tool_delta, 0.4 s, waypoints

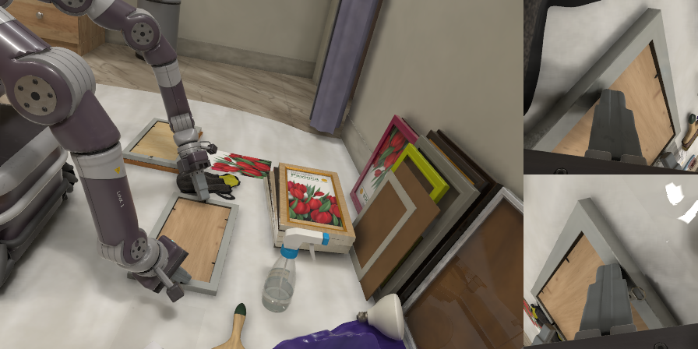R -59 621 632, 43 75 51, -47 67 -57, 0. L -56 617 952, 44 75 -50, 49 -66 -57, 0. Camera 655, 9 48 88, 98 -18 0

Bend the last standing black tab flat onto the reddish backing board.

R497506505498500501500 L490503509500500500501
